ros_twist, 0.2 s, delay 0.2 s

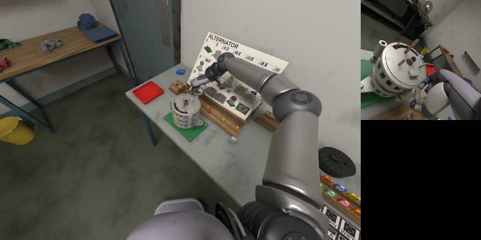R 596 -136 154, 0 0 -100, 24 97 0, 4, tips 15 25 90, 15 48 92, 5 37 62, -8 34 55. Base. Head -6 54. Camera 124 -8 612, 58 -6 -81, -10 -100 0

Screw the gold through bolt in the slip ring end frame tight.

twist: {linear: {x: 0.002, y: -0.001, z: -0.001}, angular: {x: -0.04, y: -0.03, z: -1.23}}
gripper: {position: 0.000}
thumb: {thumb_x: -0.002, thumb_y: 0.006, thumb_z: 0.001}
index: {index_x: 0.001, index_y: -0.006, index_z: 0.002}
middle: {middle_x: 0.000, middle_y: 0.000, middle_z: -0.008}
ring: {ring_x: 0.000, ring_y: 0.000, ring_z: -0.008}
cmd_vel: {linear: {x: 0.000, y: 0.000}, angular: {z: 0.00}}
head: {pan: 0.00, tilt: 0.00}
